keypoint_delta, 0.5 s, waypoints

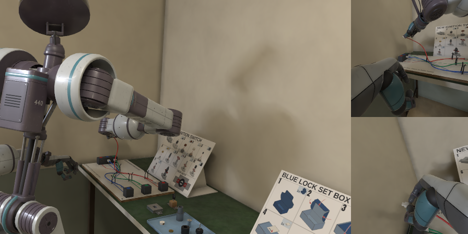R -340 505 2098, -38 61 69, 84 -9 54, 1, tips 24 42 134, 27 71 136, 9 56 78. L -507 669 1826, 57 82 4, -32 26 -91, 10, tips 24 -37 134, 26 -79 136, 9 -54 93. Base. Camera 1481, 1 17 99, 100 -6 0

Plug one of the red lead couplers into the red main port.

R502542507515498510508499503t501509496i501492495m500500500 L500501500499500499499500499t499500500i499500500m500500500 B500500500
